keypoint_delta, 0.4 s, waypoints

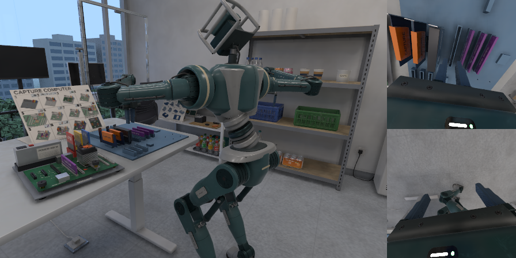R 475 245 1465, -1 100 0, 91 1 -40, 110. L -325 296 1138, 0 100 0, 57 0 82, 20. Base. Camera 413, 1 28 96, 100 -3 0

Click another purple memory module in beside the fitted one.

L514537541498500501499499500 B500500500
